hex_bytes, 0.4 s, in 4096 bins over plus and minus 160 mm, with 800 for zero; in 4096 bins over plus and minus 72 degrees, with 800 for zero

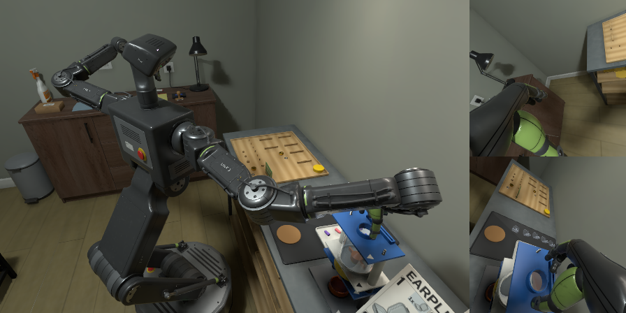R 325 516 478, 3 100 0, 16 -1 99, 57, tips 15 6 125, 22 89 127, 6 68 119, -10 41 66, -21 39 59. L -458 430 1394, 0 100 0, -67 0 -74, 96, tips 15 12 123, 21 -106 124, 4 -106 125, -13 -107 122, -28 -104 102. Base. Camera 815, -1 55 84, 100 3 0

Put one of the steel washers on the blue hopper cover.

80080080080080080040E7FF7697EA7C68677E780A78168E800800800800800800800800800800800800000800800800800800800800800800800800800800800800800800800
